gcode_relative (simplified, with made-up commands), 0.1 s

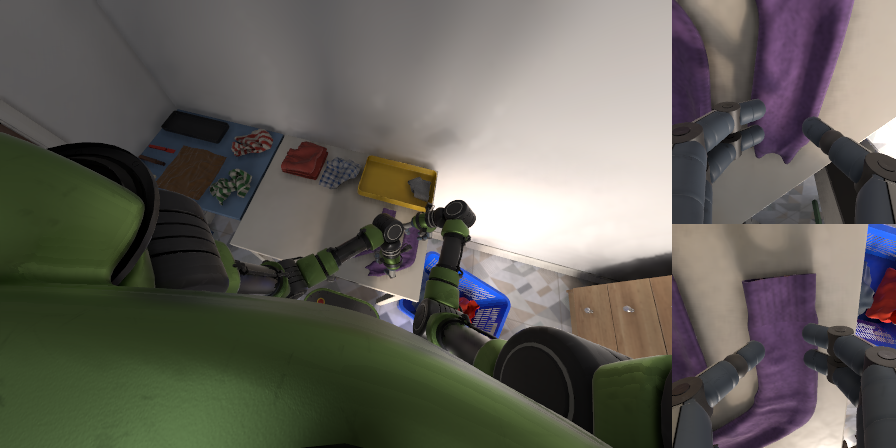R 495 -187 808, 0 0 -100, 2 -100 0, 30, tips 0 -24 146, 12 23 147, -12 23 146. L 330 -98 808, -1 0 -100, -77 -64 0, 29, tips 0 23 145, 12 -23 147, -12 -23 147. Base. Camera 89 17 1670, 37 12 -92, 31 -95 0

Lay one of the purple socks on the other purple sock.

T1 G91 G1 X-0.4 Y0.3 Z-4.1 A0.0 B0.0 C0.0 S30.1
T2 G91 G1 X0.0 Y-0.4 Z-4.0 A0.0 B0.0 C-0.6 S29.8
